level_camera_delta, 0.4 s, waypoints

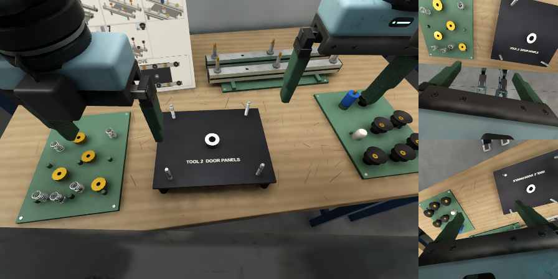R 170 194 204, 1 100 1, -100 1 2, 110. L -128 213 151, 0 100 0, 100 0 -2, 110. Base. Head 1 57. Camera 1273, 0 84 54, 100 0 0

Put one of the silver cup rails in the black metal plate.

R501501503500500500500 L501501503500500500500 B540481575
